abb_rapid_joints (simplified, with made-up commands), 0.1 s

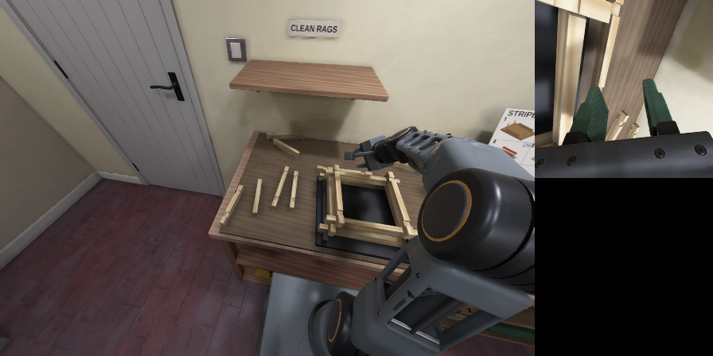R joints 14 8 109 38 35 19, 555 -53 973, 59 22 -78, 65 44 62, 41. Torso joints 372. Base. Camera 17 182 1398, 66 13 -74, 20 -98 0
MoveAbsJ [13.7,8.0,109.3,38.1,34.8,18.9], v10, fine, tool0;
g_MoveTo 41.5;
Set_torso [372.0];
Set_base [0.0,0.0,0.0];

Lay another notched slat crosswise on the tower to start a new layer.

MoveAbsJ [13.1,15.6,100.9,27.9,38.8,34.7], v500, fine, tool0;
